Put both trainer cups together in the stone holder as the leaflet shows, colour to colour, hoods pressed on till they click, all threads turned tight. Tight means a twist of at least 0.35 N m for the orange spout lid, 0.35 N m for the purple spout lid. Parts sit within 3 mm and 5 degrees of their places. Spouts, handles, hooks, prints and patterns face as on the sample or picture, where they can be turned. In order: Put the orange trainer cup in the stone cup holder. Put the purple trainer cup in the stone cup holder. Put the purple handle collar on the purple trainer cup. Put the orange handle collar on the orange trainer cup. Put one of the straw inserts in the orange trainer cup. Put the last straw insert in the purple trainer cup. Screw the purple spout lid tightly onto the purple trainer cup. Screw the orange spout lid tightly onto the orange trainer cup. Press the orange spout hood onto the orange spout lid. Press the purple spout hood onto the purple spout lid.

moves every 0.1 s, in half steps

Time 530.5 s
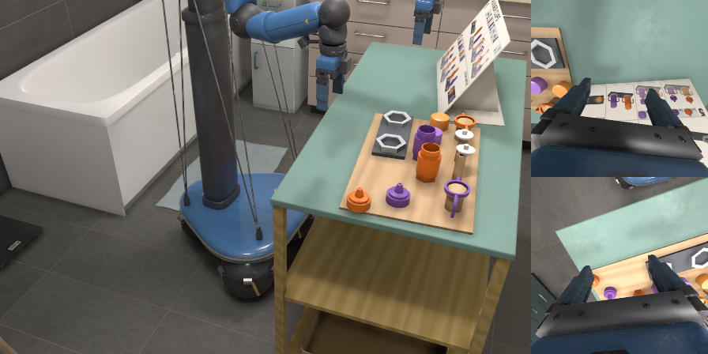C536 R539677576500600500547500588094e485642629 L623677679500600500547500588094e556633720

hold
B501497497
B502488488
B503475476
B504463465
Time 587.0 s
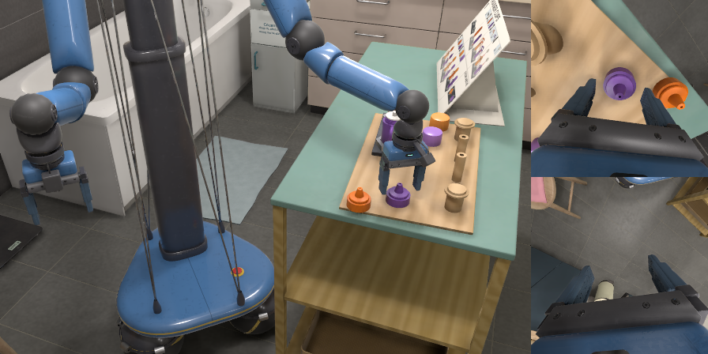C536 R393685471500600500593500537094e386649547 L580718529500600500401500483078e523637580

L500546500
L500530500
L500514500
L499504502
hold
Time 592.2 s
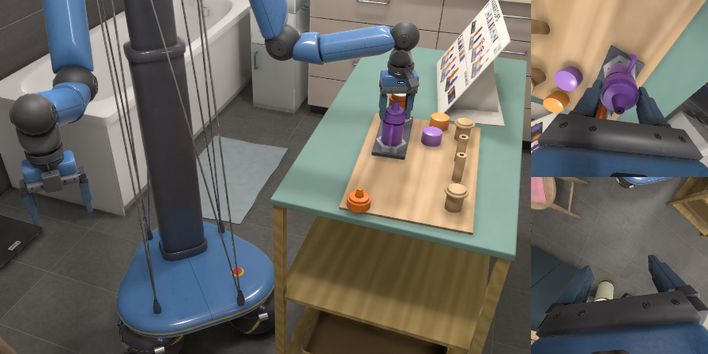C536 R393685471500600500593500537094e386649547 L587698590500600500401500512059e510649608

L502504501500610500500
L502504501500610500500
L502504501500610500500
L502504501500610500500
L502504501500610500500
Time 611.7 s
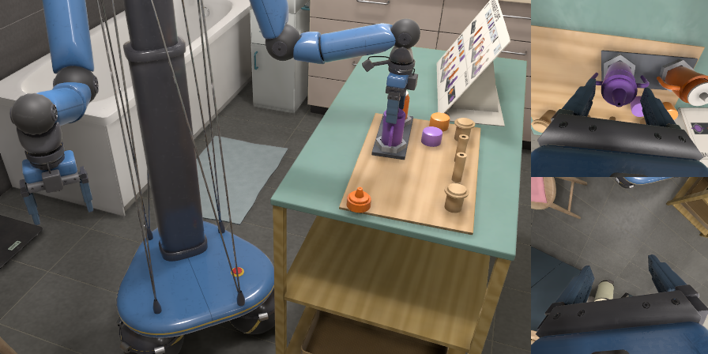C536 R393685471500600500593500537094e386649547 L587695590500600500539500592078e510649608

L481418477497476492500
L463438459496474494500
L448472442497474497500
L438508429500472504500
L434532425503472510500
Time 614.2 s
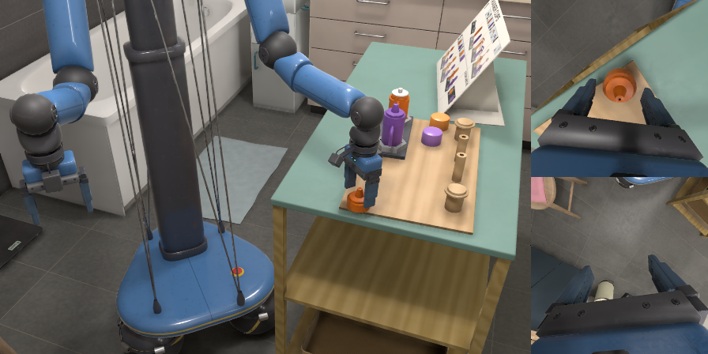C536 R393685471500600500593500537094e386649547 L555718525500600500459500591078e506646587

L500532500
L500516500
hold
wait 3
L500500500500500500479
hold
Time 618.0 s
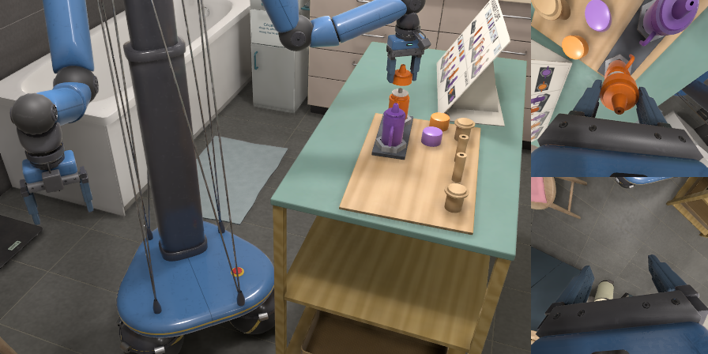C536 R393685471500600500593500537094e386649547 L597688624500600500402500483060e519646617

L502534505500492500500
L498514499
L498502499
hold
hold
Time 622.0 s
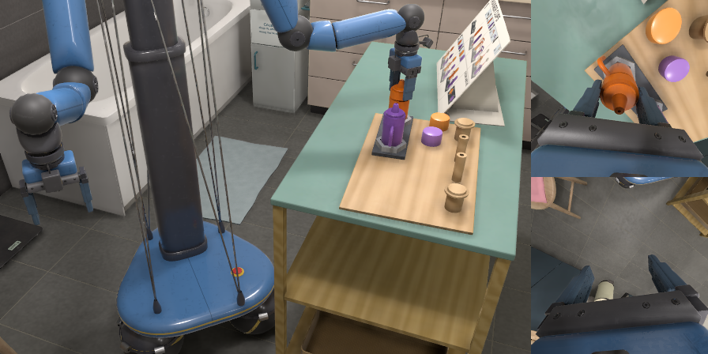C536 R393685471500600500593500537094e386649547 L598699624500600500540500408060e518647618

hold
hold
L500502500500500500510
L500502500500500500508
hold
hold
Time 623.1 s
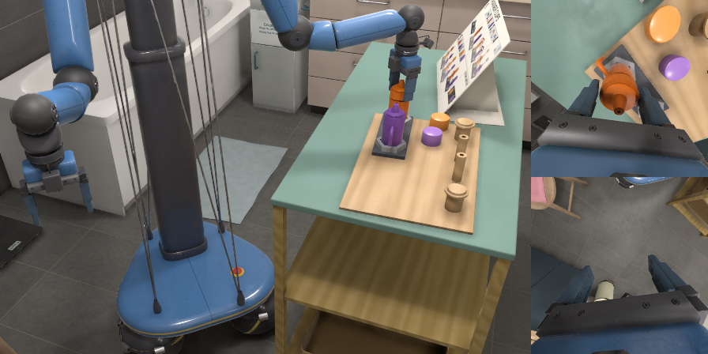C536 R393685471500600500593500537094e386649547 L598699624500600500545500411068e518647618

L500500500500396500500
L500500500500392500500
L500498500500390500500
L499498502500392500500
L499500502500392500500
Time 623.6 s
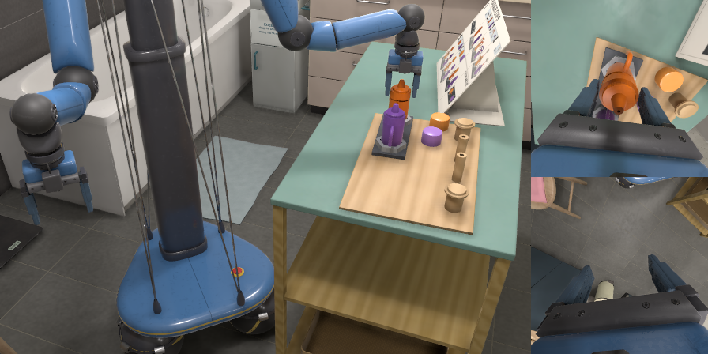C536 R393685471500600500593500537094e386649547 L598699624500600500600500492068e518647618

L500500500500390500500
L500500500500392500500
L500500500500392500500
L498498499500390500500
L498498499500392500500
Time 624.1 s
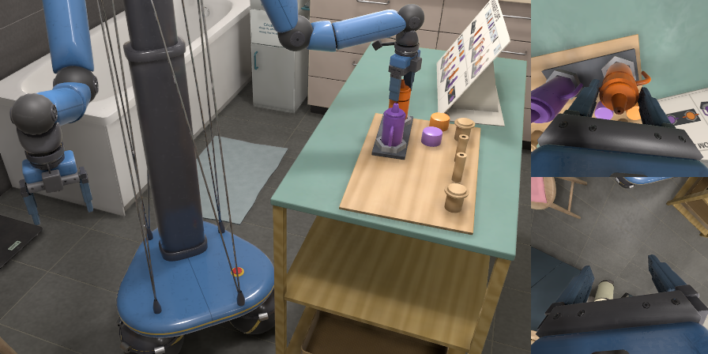C536 R393685471500600500593500537094e386649547 L598699624500600500557500582068e518647618

L500500500500392500500
L499500502500390500500
L500498500500392500500
L500500500500392500500
L500500500500392500500
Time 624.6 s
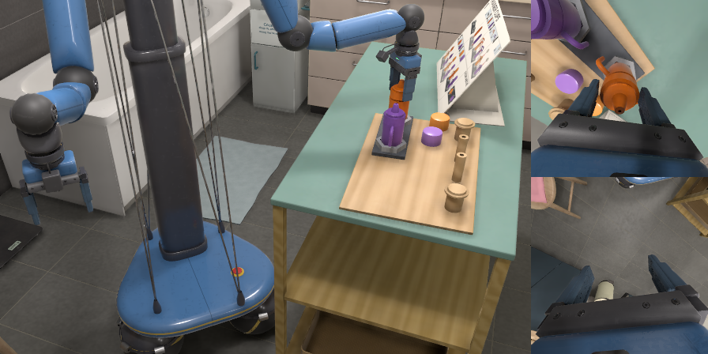C536 R393685471500600500593500537094e386649547 L598699624500600500458500591068e518647617

L500498500500392500500
L500498500500392500500
L500500500500392500500
L500500500500392500500
L500498500501390498500
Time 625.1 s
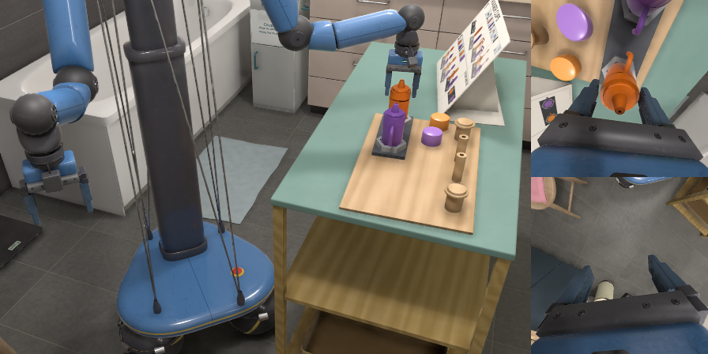C536 R393685471500600500593500537094e386649547 L598699624500600500402500520068e519646618

L500498500501390498500
L498500499500392500500
L500500500500392500500
L500500500500392500500
L500500500500392500500
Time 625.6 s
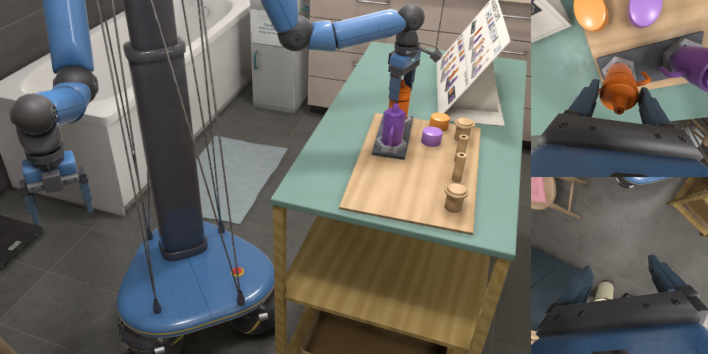C536 R393685471500600500593500537094e386649547 L598699624500600500441500419068e518647617

L499498502500400500500
L499498502500436500500
hold
L500500500
hold
L500500500500500500489
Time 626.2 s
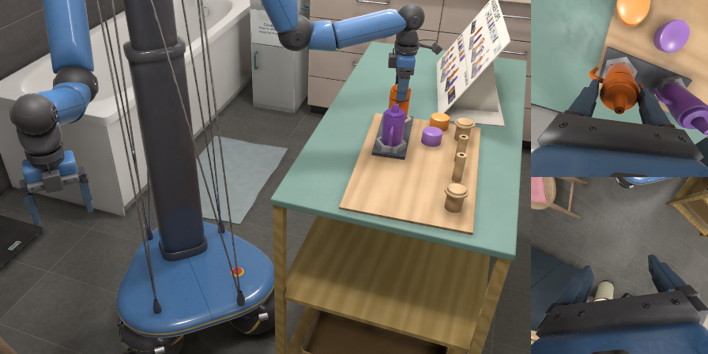C536 R393685471500600500593500537094e386649547 L598699624500600500486500401068e518646618

hold
hold
hold
L500500500500508500500
L500500500500546500500
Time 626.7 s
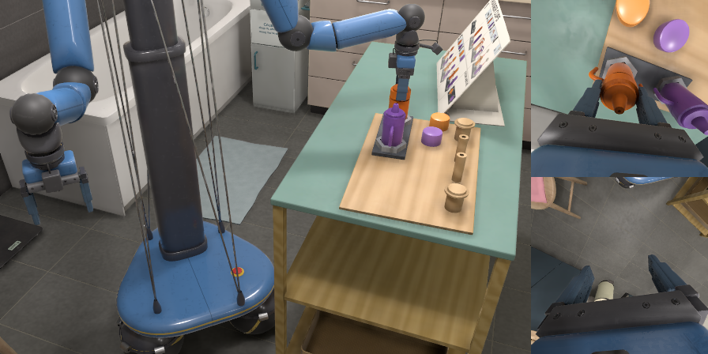C536 R393685471500600500593500537094e386649547 L598699624500600500484500401060e518646618

L500500500500588500496
L500500500500606500500
L500500500500608500500
L500500500500608500500
L500500500498610499500
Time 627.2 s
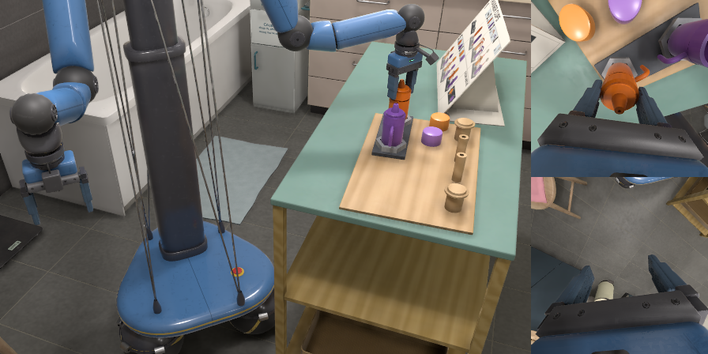C536 R393685471500600500593500537094e386649547 L598699624500600500416500446059e518647617

L500500500498610499500
L500500500500608500500
L500500500500608500500
L500500500500610500500
L500500500500608500500
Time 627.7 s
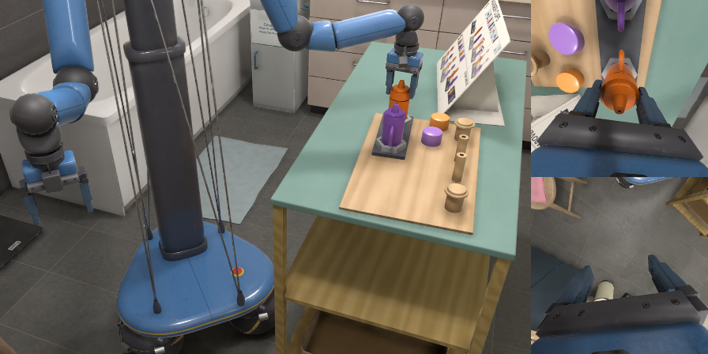C536 R393685471500600500593500537094e386649547 L598699624500600500416500555059e518647617

L500500500500608500500
L500500500500610500500
L500500500500608500500
L500500500500608500500
L500500500500610500500
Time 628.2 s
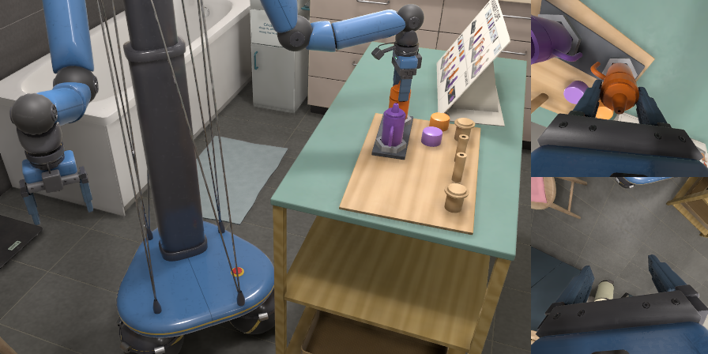C536 R393685471500600500593500537094e386649547 L598699624500600500505500600059e518647618

L500500500500610500500
L500500500500608500500
L500500500500608500500
L500500500500610500500
L500500500500608500500
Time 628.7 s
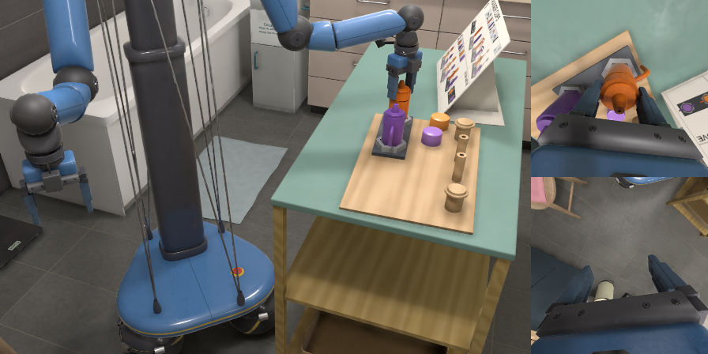C536 R393685471500600500593500537094e386649547 L598699624500600500589500546059e518647618

L500500500500608500500
L500500500500610500500
L500500500500610500500
L500500500500608500500
L500500500500608500500
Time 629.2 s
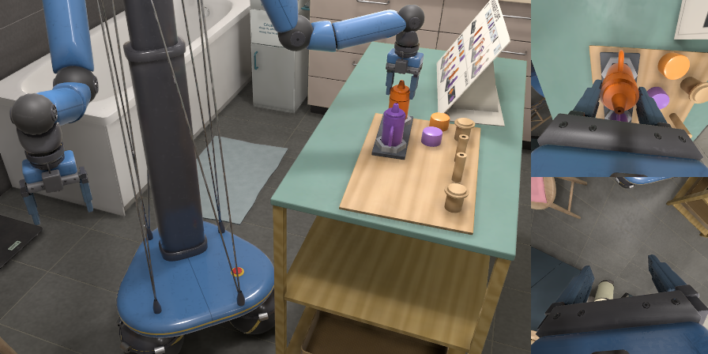C536 R393685471500600500593500537094e386649547 L598699624500600500584500446059e518646618

L500500500500608500500
L500500500500602500500
L500500500500562500500
L500500500500522500500
hold
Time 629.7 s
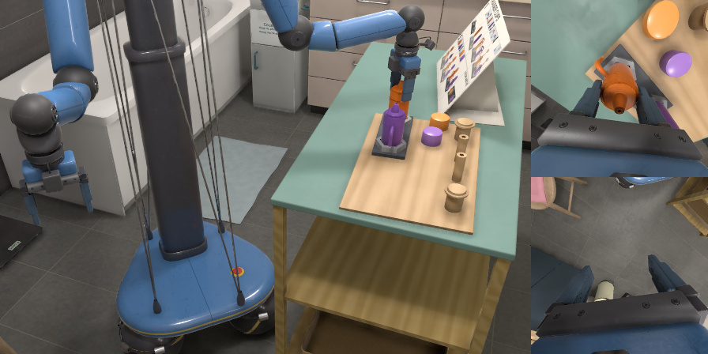C536 R393685471500600500593500537094e386649547 L598700624499600500531500405059e519646618

hold
L500500500500500500510
L500500500500500500508
hold
hold
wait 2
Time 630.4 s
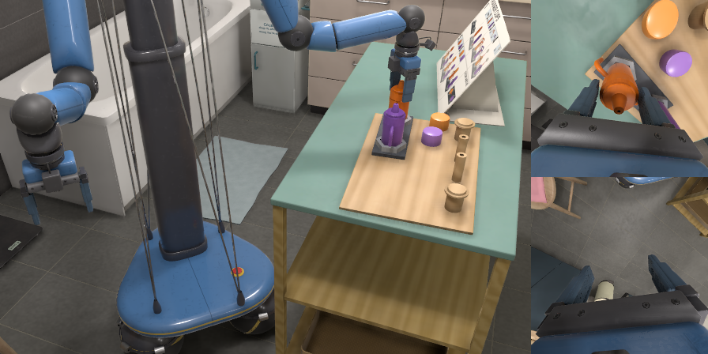C536 R393685471500600500593500537094e386649547 L598700624499600500530500405067e519646617

L500498500500494500500
L500498500501462498500
L500500500501430498500
L499500502500408500500
L499500502500396500500
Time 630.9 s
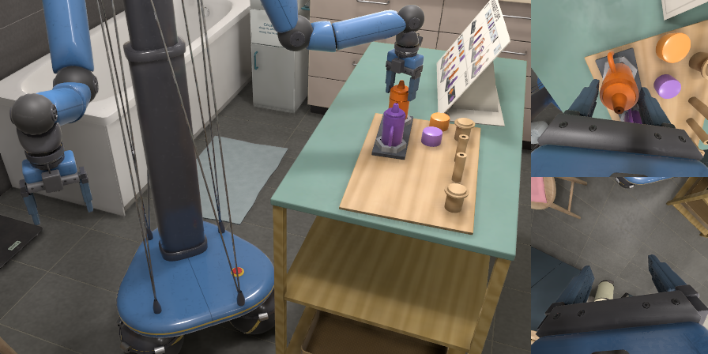C536 R393685471500600500593500537094e386649547 L598699624500600500577500436067e518647617

L500500500500392500500
L500500500500392500500
L500498500500392500500
L500498500500392500500
L500500500500390500500
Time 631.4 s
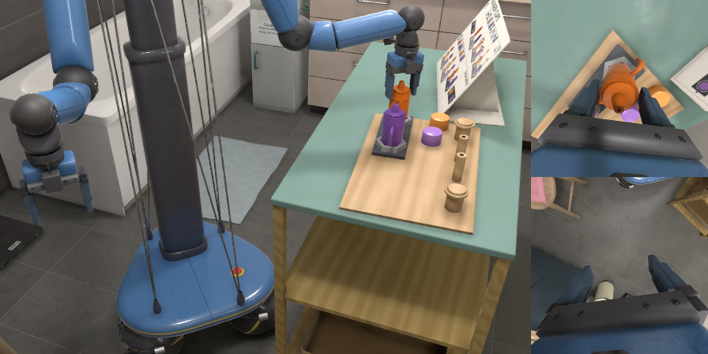C536 R393685471500600500593500537094e386649547 L598699624500600500594500534067e518647618

L499500502500390500500
L499500502500392500500
L500500500500392500500
L498500499500392500500
L498498499500392500500
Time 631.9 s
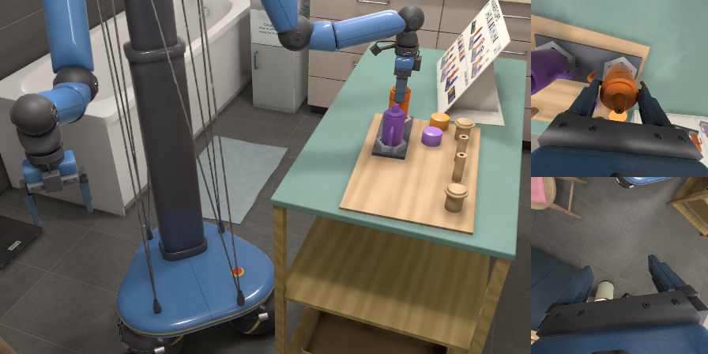C536 R393685471500600500593500537094e386649547 L598700624500600500528500596067e518647618

L500498500500390500500
L500500500500392500500
L500500500500392500500
L500500500501390498500
L500500500501390498500
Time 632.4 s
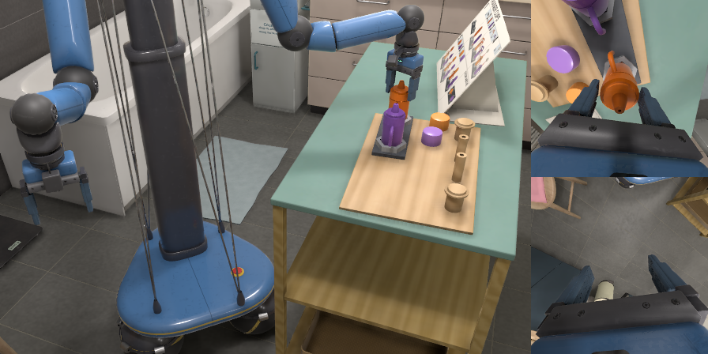C536 R393685471500600500593500537094e386649547 L598700624500600500424500565067e518647617

L500500500500392500500
L500498500500392500500
L500498500500392500500
L500500500500392500500
L500500500500392500500
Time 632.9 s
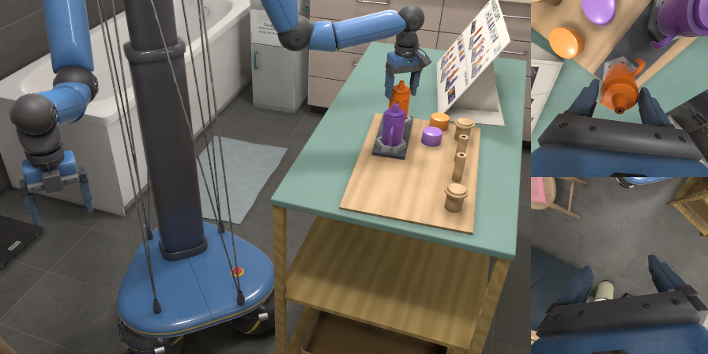C536 R393685471500600500593500537094e386649547 L598700624500600500406500467067e518647617

L500500500500392500500
L500500500501392498500
L500500500501400498500
L500498500500416500500
L499498502500452500500
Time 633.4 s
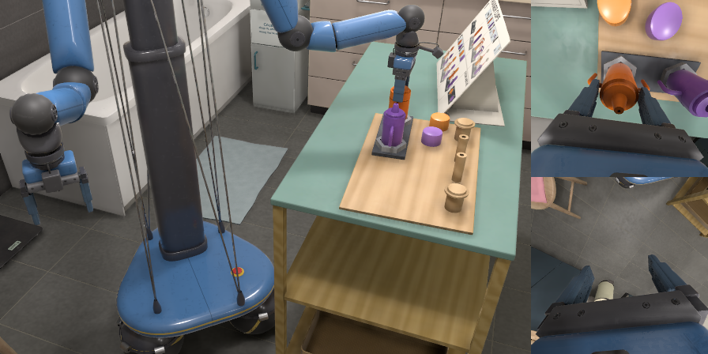C536 R393685471500600500593500537094e386649547 L598699624500600500466500406067e518647617

L499500502500484500500
hold
hold
L500500500500502500460
L500500500500500500460
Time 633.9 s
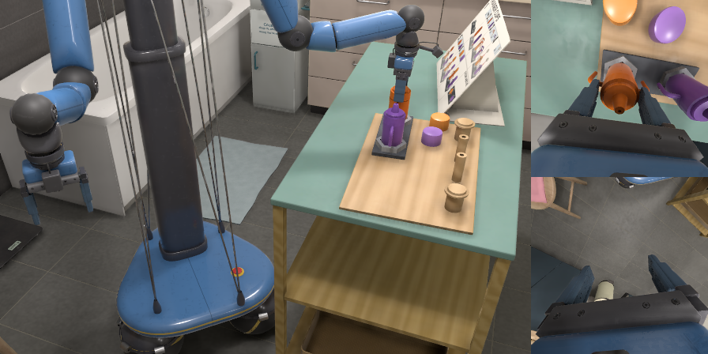C536 R393685471500600500593500537094e386649547 L598700624500600500469500405067e518647617

L500498500500500500460
L500498500500500500460
L500500500500500500490
L500500500500500500490
L500498500500504500490
L500498500500524500500
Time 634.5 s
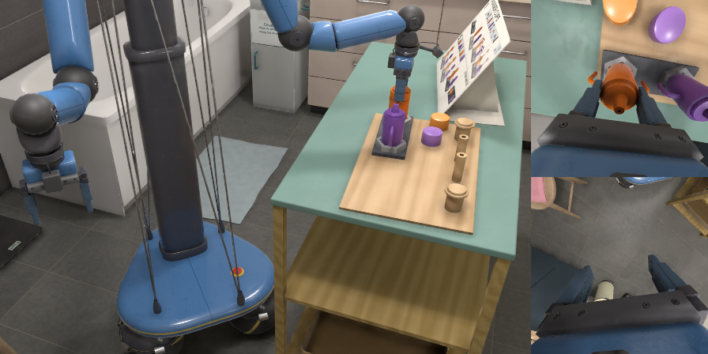C536 R393685471500600500593500537094e386649547 L598700624500600500469500405060e518647617

L500500500500550500500
L500500500498576499500
L500500500498598499500
L500500500500608500500
L500500500500608500500
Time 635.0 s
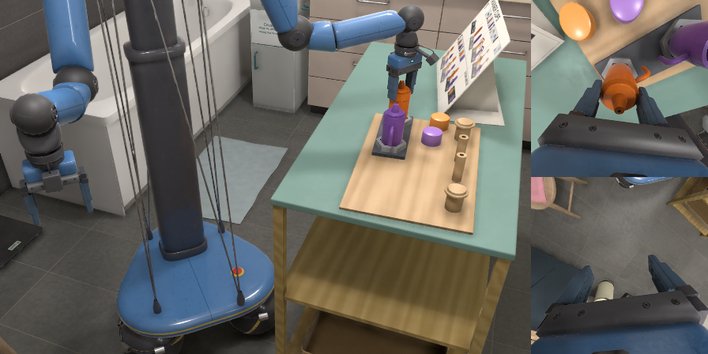C536 R393685471500600500593500537094e386649547 L598700624500600500417500445060e518647617

L500500500500608500500
L498500499500608500500
L500500500500608500500
L499498502500610500500
L499498502500610500500
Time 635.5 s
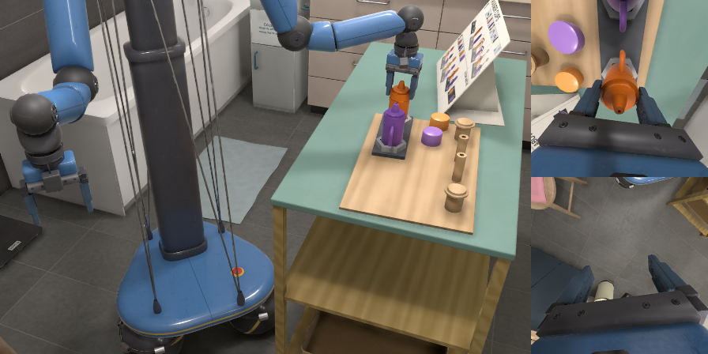C536 R393685471500600500593500537094e386649547 L598700624500600500410500544060e518647617

L500500500500608500500
L500500500502608501500
L500500500500608500500
L499498502500610500500
L500498500500610500500
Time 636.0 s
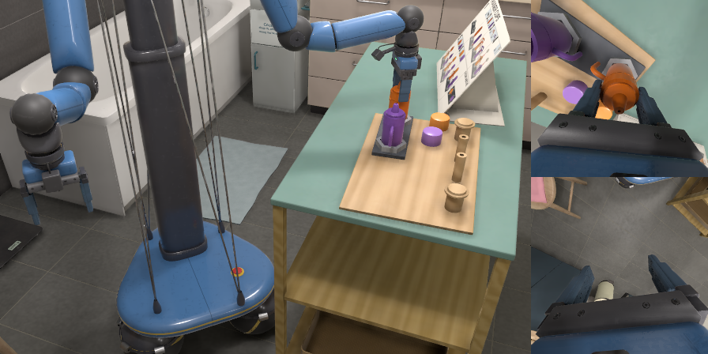C536 R393685471500600500593500537094e386649547 L598700624500600499503501600060e518647618

L500500500502608501500
L500500500502604501500
L499500502500586500500
L499502502500566500500
L500514500500550500500
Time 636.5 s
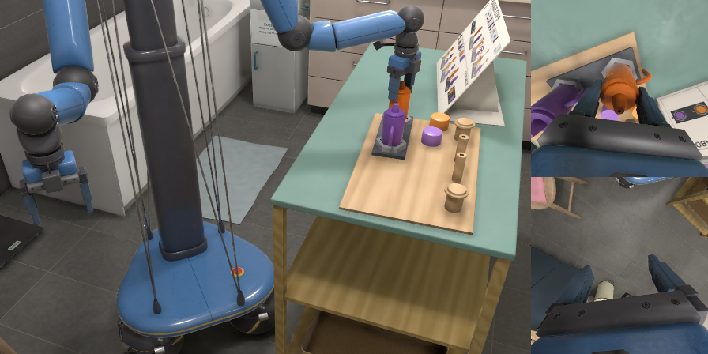C536 R393685471500600500593500537094e386649547 L598700624500600500578500562060e518647618

L500526500500544500500
L500530500501550498500
L502530501500558500500
L502530501501554503500
L502530501500542500500
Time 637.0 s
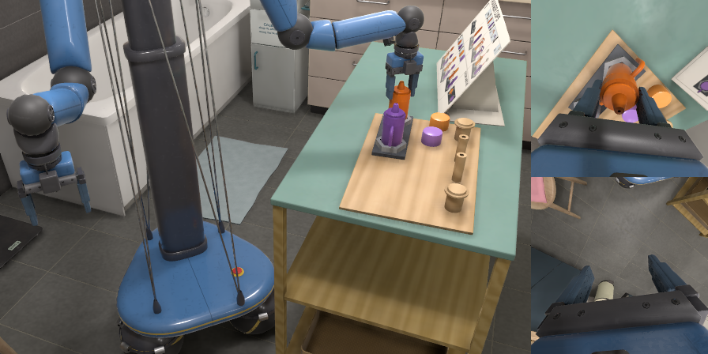C536 R392685471501600500593499537094e386649547 L598700624500600499597500523060e519646618

L500530500501524498500
hold
hold
L502516501500502500500
L502502501500500500500
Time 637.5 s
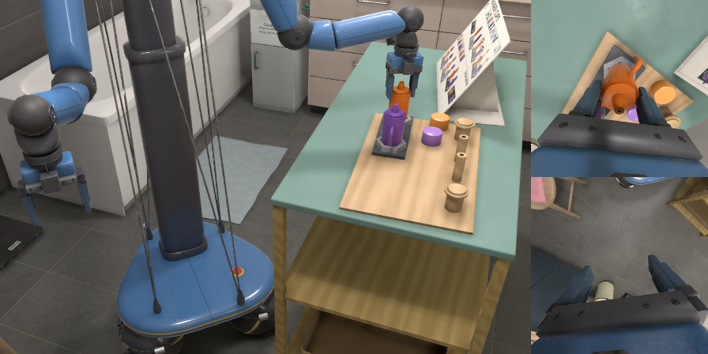C536 R392685471500600500593499537094e386649547 L598700624500600500599500510060e519646618

L500500500500492500500
L500500500501486498500
L500500500501490498500
hold
hold
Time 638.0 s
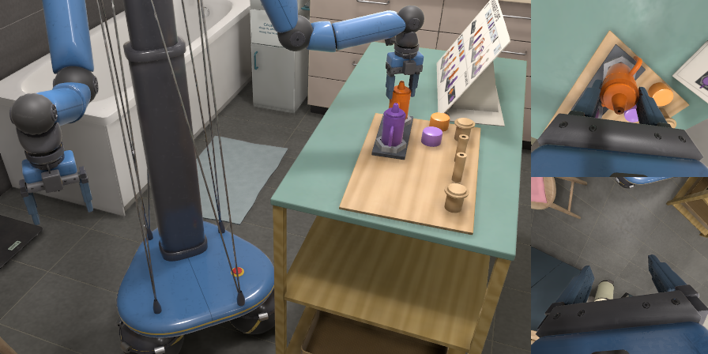C536 R393685471500600500593500537094e386649547 L598700624500600500599500517060e518647618

hold
L500500500500500500519
hold
hold
hold
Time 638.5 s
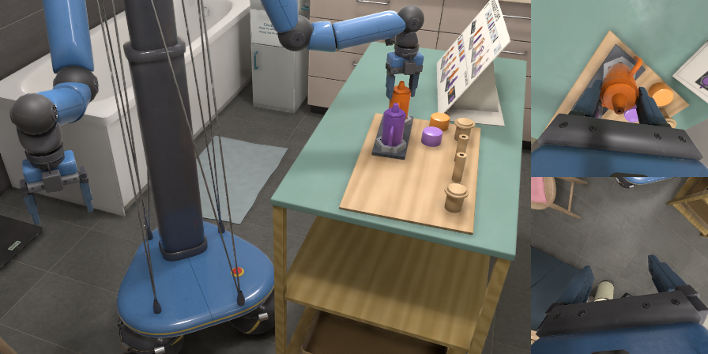C536 R393685471500600500593500537094e386649547 L598700624500600500599500517061e518647618

hold
hold
L500498500500498500500
L500484500500496500500
L500468500500494500500
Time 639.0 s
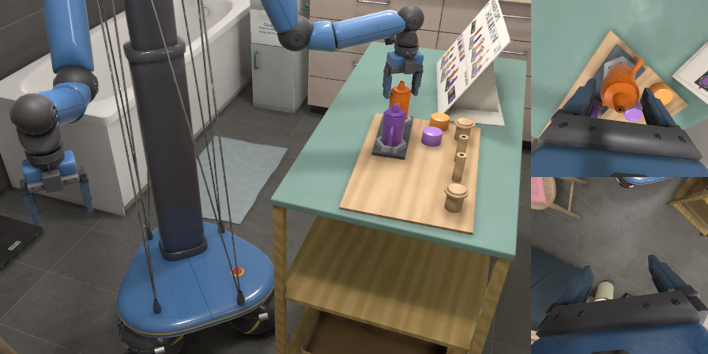C536 R393685471500600500593500537094e386649547 L598700624500600500598500518079e518647618

L503462499498482499500
L505464498494470500500
L510464497494464500500
L517464496494462498500
L525470493495462496500
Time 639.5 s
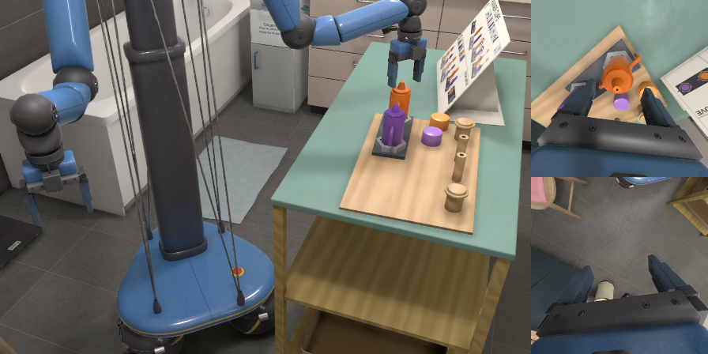C536 R393685471500600500593500537094e386649547 L600688624502600496590500544079e521645618

L530478491494464498500
L534486490494464498500
L539492490495462496500
L541498489496462494500
L539502490496464494500
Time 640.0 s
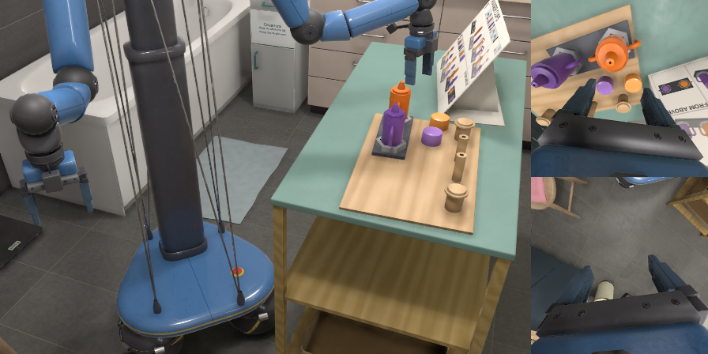C536 R393685471500600500593500537094e386649547 L610685621508599493568500573079e527642618

L538508492496462494500
L536514491496462494500
L534518492496464494500
L531522493498464495500
L526528494498462495500
